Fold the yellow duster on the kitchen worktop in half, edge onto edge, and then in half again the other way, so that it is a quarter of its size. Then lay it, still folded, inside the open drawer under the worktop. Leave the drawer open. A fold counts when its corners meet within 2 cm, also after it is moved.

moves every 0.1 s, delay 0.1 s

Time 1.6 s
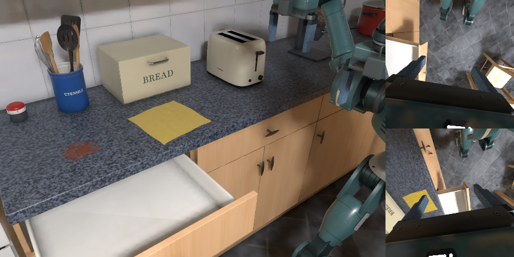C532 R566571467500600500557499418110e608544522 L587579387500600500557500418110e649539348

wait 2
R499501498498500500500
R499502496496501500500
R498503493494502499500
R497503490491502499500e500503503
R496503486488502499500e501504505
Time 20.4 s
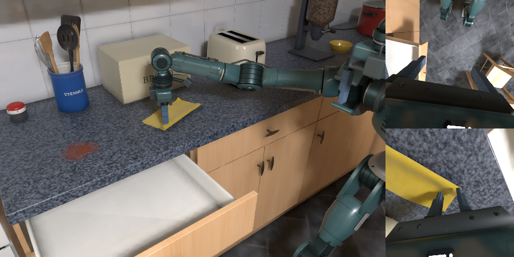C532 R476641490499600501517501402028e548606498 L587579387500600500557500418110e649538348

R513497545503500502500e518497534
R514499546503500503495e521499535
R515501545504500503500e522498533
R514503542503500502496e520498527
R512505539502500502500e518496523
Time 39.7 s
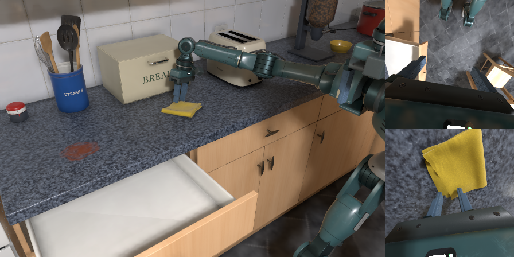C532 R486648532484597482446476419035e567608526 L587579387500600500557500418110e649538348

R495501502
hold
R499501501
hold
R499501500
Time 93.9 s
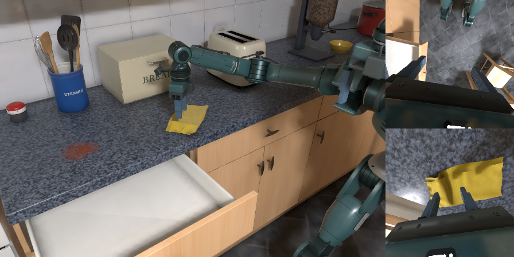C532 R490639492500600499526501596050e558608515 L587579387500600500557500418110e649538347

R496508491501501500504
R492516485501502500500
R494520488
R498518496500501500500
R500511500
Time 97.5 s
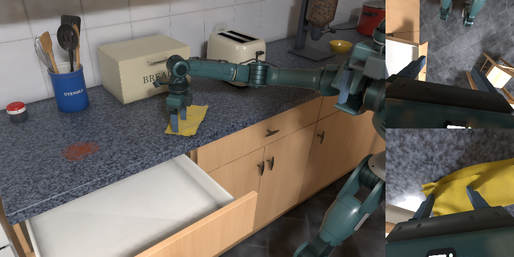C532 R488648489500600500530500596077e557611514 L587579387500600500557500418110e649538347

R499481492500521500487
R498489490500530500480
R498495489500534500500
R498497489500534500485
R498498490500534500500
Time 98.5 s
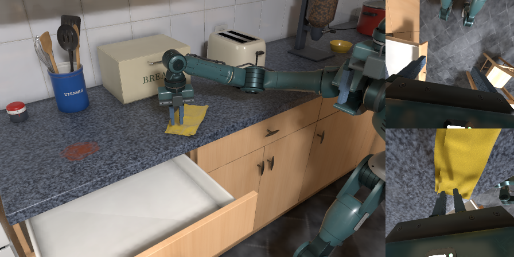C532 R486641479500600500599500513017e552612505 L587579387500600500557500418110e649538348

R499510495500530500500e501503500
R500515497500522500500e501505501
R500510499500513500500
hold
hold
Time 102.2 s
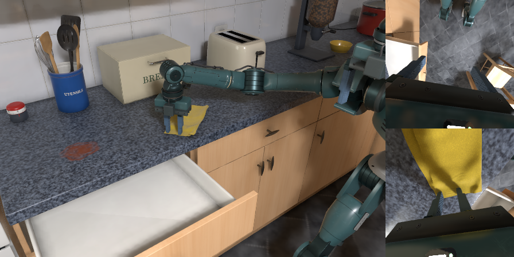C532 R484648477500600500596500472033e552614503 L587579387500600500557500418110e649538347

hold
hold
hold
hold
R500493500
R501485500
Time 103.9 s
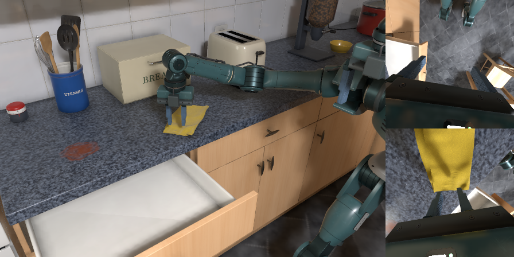C532 R487639477500600500600500493035e552611504 L587579387500600500557500418110e649538347

R506499498500465499500
R507499498500465500500
R507499498500466500500
R506500498500466500500
R506500498500465500500
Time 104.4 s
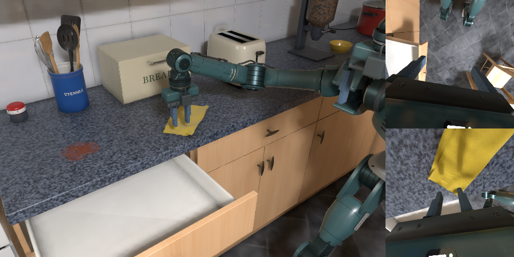C532 R490639475500600501583500555035e553611507 L587579387500600500557500418110e649538347

R506500498500465500500
R506500498499465500500
R506501498499465500500
R506501498500465500500
R506501498500465500500
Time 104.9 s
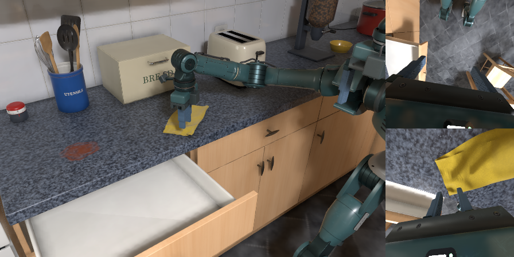C532 R494639474499600500531500595035e555610511 L587579387500600500557500418110e649538347

R506501498500465500500
R506503499500467500500
R505510499500474500500
R503515499500484500500
R501511499500492500500
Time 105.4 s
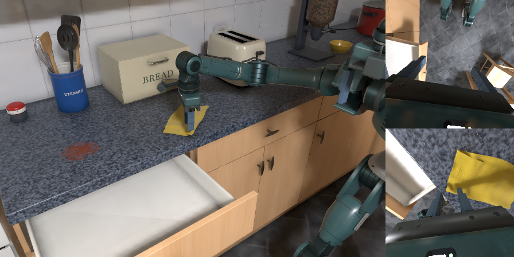C532 R497642474499600500469500595035e557611514 L587579387500600500557500418110e649538347

R500504500
hold
hold
hold
R501502499500500499500e500496501
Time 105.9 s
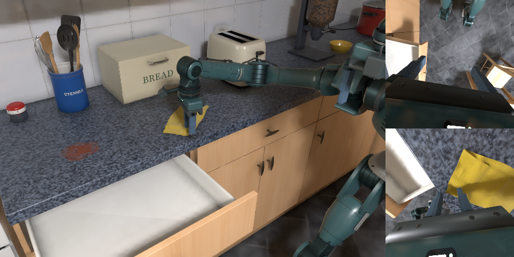C532 R497644474499600500465500594035e558611514 L587579387500600500557500418110e649538347

R502504498e500497501
R502505499
R501506500
R500505500
R500505500
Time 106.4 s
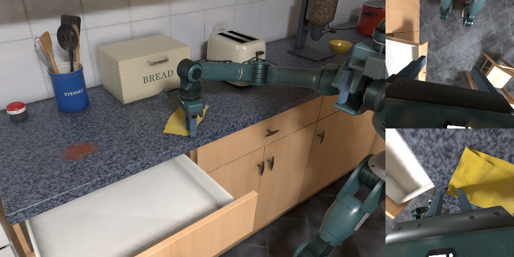C532 R498646473500600500465500594035e558610515 L587579387500600500557500418110e649538347

R500506500
R500506500
R500506500
R500505500
R500500500
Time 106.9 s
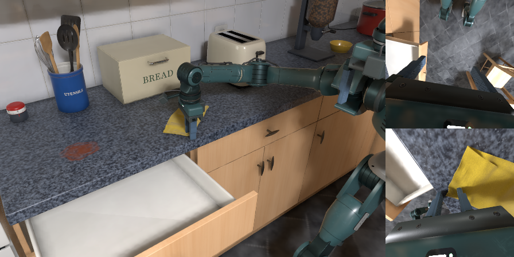C532 R498649473500600500465500594035e558611515 L587579387500600500557500418110e649538347

R500500500500500499497
hold
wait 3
R500502500
R500503500
hold
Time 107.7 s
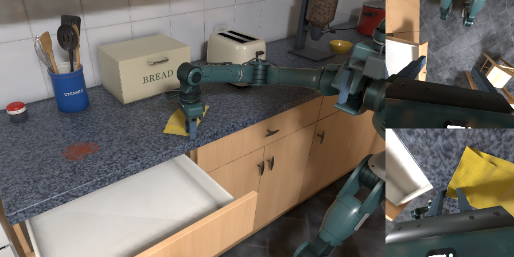C532 R498649473500600500465500594032e558611515 L587579387500600500557500418110e649538347

R500503500
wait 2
R500503499500500500492
R501503498500500500484
R501503498
R501503498500500499490
R501503497500500499492
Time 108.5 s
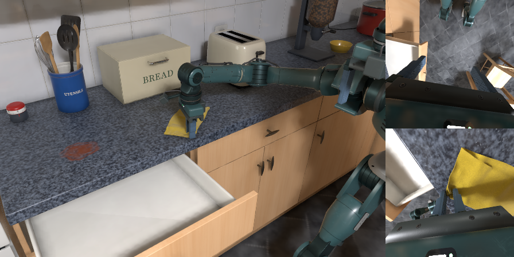C532 R498649473499600500465499594017e558611515 L587579387500600500557500418110e649538347

R501503497499500499494
R501503497
hold
R500503498500500500500
hold
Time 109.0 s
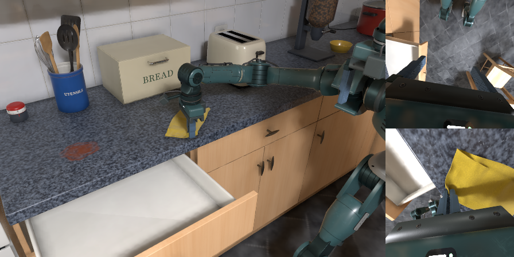C532 R499649472500600500465500594004e558611515 L587579387500600500557500418110e649538347

hold
hold
R498494504500507499500
R496486508500514499500
R495482510500517500500
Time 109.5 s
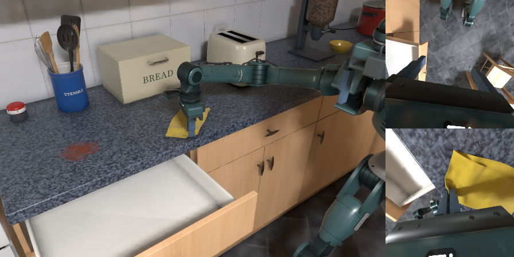C532 R498647473501600500472500596004e558611515 L587579387500600500557500418110e649538347

R496482511500517500500
R496484512500517500500
R496487513500517500500
R497489514501517500500
R498491515501517500500
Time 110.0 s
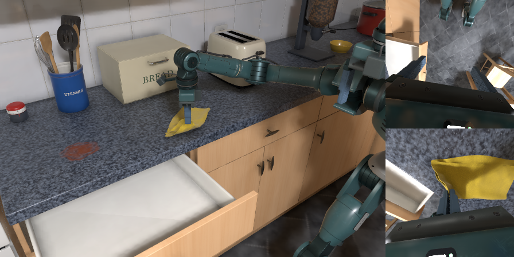C532 R496638479501600500504500600004e557609514 L587579387500600500557500418110e649538347

R499492516500516501500
R500493517500516501500
R501494518500517501500
R502496518500517501500
R503498518500516501500
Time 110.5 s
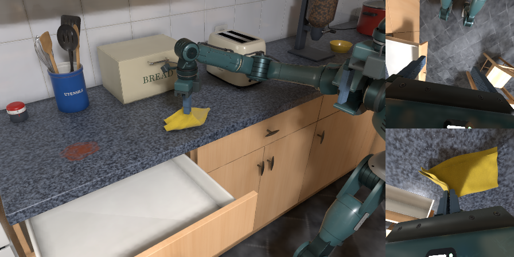C532 R495634488499600500535500594004e559607518 L587579387500600500557500418110e649538347

R504499517500516501500
R505499516500517501500
R505499515500515501500
R503500509500509501500
hold
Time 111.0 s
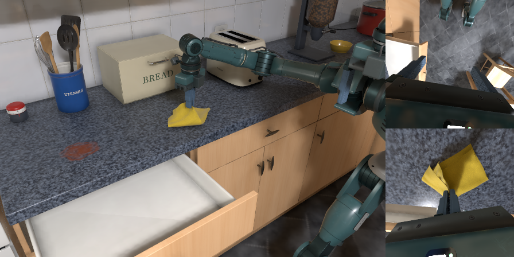C532 R497634497497600500560501580004e564605524 L587579387500600500557500418110e649538347

hold
hold
hold
R503502507500506499500
R506505514500512498500
R509507517500515498500
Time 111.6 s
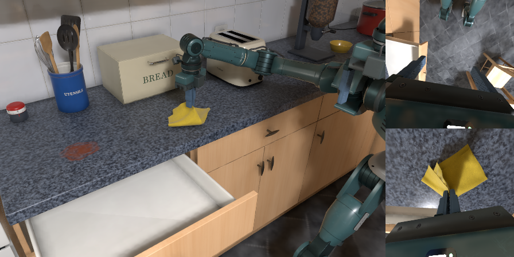C532 R498635499498600501566501575004e566603526 L587579387500600500557500418110e649538347

R509508517500515499500
R511510517499514499500
R512512517499513499500
R512513515500511500500
R510512512500508500500
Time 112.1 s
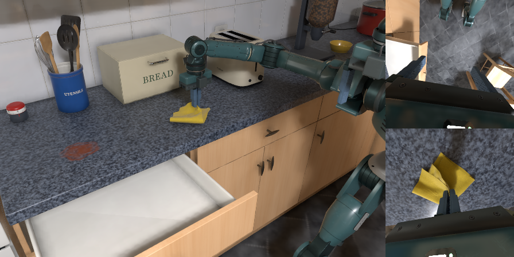C532 R503640507500600500582500557004e573599532 L587579387500600500557500418110e649538347

R506507507500505500500
hold
R500501500
hold
R499498498500498500500
R492489490500492500500
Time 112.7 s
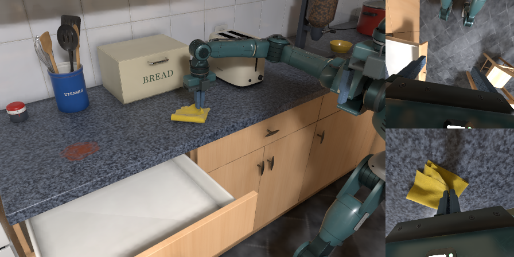C532 R506643511500600500587500550004e577595535 L587579387500600500557500418110e649538347

R484480481500484500500
R481479474500478500500
R483483472500476500500
R488489472500475500500
R491495473500474500500
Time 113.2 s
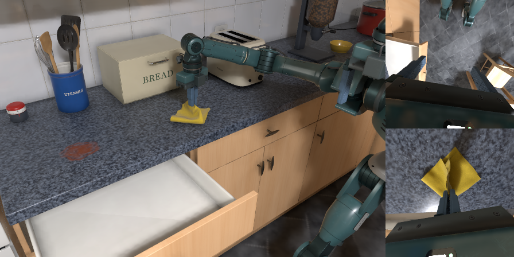C532 R499634500500600500567500574004e566604525 L587579387500600500557500418110e649538347

R494498474500474500500e487503485
R496500474500474500500e490500488
R499503473500474500500e493503490
R501506473500474500500
R502510473500474500500
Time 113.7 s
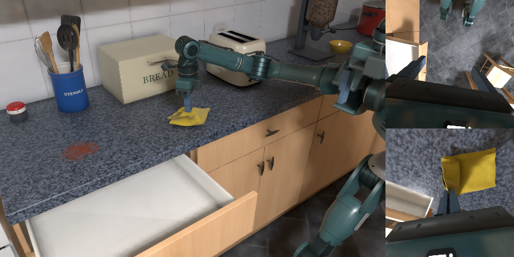C532 R496633486500600500524500597004e559607517 L587579387500600500557500418110e649538347

R503513474500475500500e497502495
R504517476500476500500e499501498
R503520480499478500500
R502522485499483500500
R502521491500489500500
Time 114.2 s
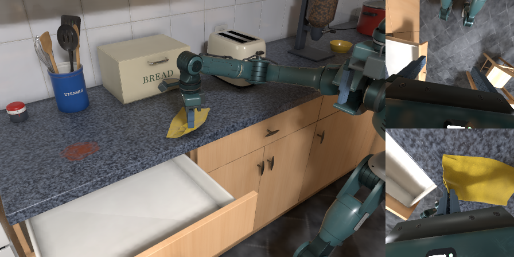C532 R498641472500600500477500597004e557609514 L587579387500600500557500418110e649538347

R501513495
hold
hold
hold
R500500501500500500518
R500499501
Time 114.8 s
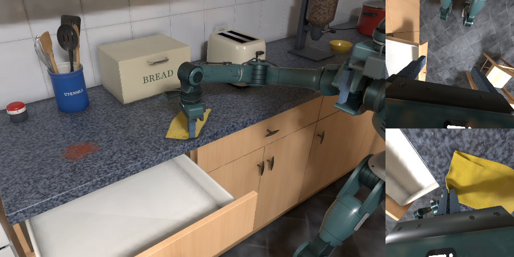C532 R499647470500600500468500595004e557610514 L587579387500600500557500418110e649538347

R500491500
R500482501500500500503
R498481507500498500500
R496485513500497500500
R496491510
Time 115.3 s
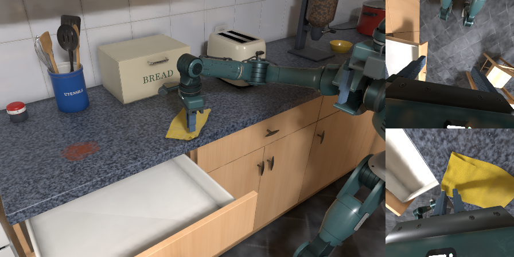C532 R498640473500600500466500594016e557608513 L587579387500600500557500418110e649538347

hold
hold
hold
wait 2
R500510502499499500500
R501520504499499500497
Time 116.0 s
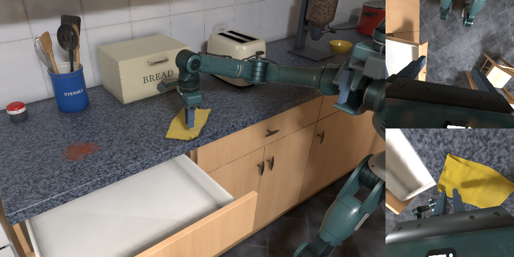C532 R497639473500600500465500594016e556608513 L587579387500600500557500418110e649538347

R501521504
R500517503
R500509502499500500500
R500503501
hold
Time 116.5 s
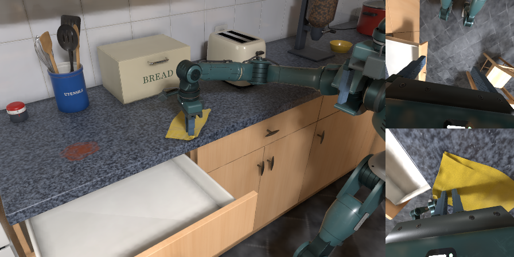C532 R497648475500600499465501593013e559610516 L587579387500600500557500418110e649538347

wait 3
R500501500
R500502500
R500503500
R500503500
R500504500
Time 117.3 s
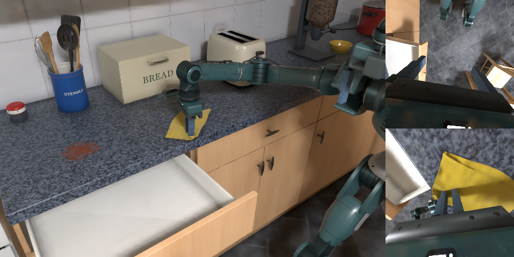C532 R497649475500600498464502593013e559610517 L587579387500600500557500418110e649538347

R500504500
R500500500
hold
hold
hold
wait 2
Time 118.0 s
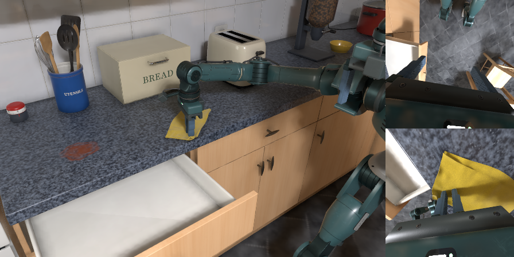C532 R497649475500600498465501593013e559610517 L587579387500600500557500418110e649538347

R500501500500500500506
R501501498501501500500
R501502497501501500510
R501503497
R501503497500500500506
R501503497501500500500
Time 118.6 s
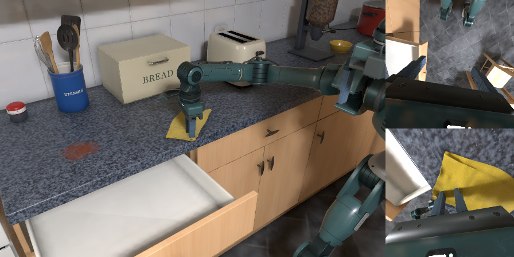C532 R498649474500600499466501594026e559610516 L587579387500600500557500418110e649538347

R501503497
hold
R500503499500500499505
R500503498
R501503497500500500505
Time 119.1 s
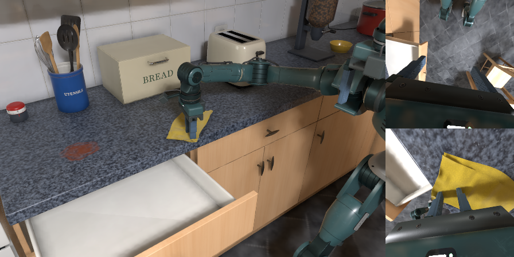C532 R498649473500600500466500594032e558610516 L587579387500600500557500418110e649538347

R501503497
R501503498
hold
hold
hold
R497490500500505499497
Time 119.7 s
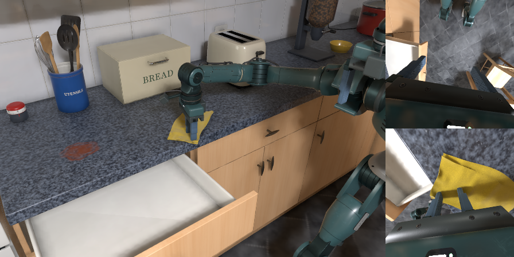C532 R498649472500600500466500594037e558610516 L587579387500600500557500418110e649538347

R494480500500513499495
R489482500500524500496
R486490499501532500500
R484495500501536500500
R484498500500537500500
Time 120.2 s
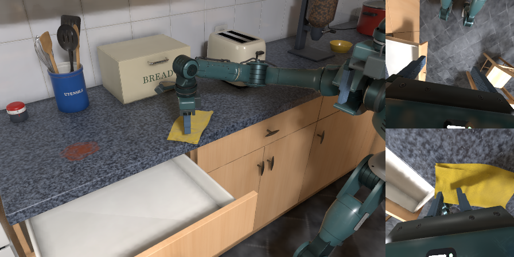C532 R494642472501600500498500600033e555610510 L587579387500600500557500418110e649538347

R485499500500537500500
R485501500500536500497
R485502500500536501500
R486503501500535501500
R489508500499529501500
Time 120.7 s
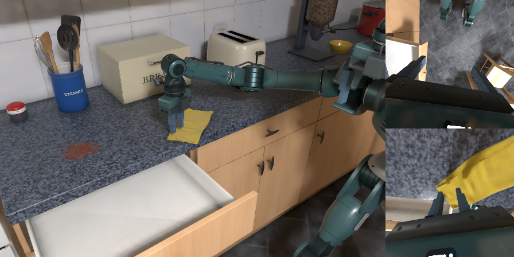C532 R486642472501600500562500578030e551610502 L587579387500600500557500418110e649538347

R491513500499521501500
R495510500500511500500
R499504500
hold
hold
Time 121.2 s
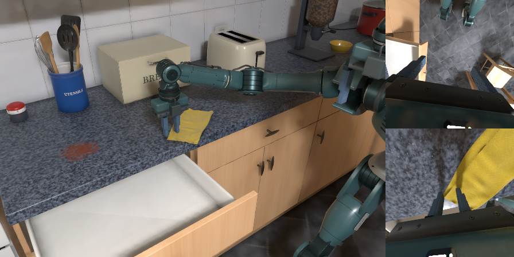C532 R482646472500600499585501553030e550612499 L587579387500600500557500418110e649538347

hold
R501501498
R502502496
R502502495501500501500
R502501495
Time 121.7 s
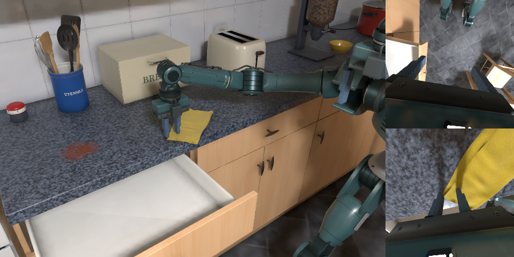C532 R482646471499600499584501554030e550612499 L587579387500600500557500418110e649538347

R502501495
R502503496
R501505498
R500505500
R500505500
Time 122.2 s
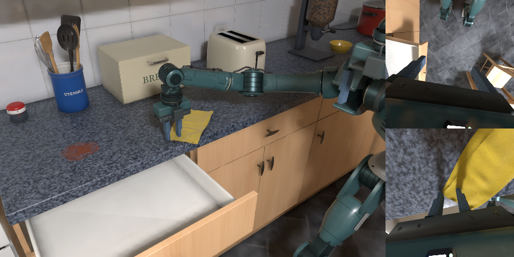C532 R483648469499600500584501554030e550613500 L587579387500600500557500418110e649538347

R500506500
R500500500
hold
hold
hold
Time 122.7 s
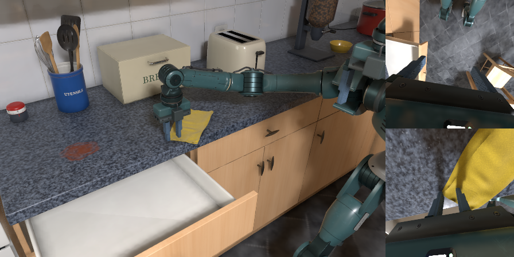C532 R483648469499600500584501554030e550613500 L587579387500600500557500418110e649538347

hold
hold
R500502500
R500503500
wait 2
R499503500500500500492
R498504499500500500490
R497504499500500500490
R497504498500500500490
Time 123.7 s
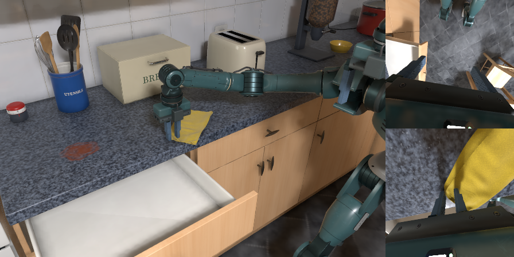C532 R483648469498600499584502554020e550613500 L587579387500600500557500418110e649538347

hold
R498504499500499500495
R497504498500499500495
hold
R498503499
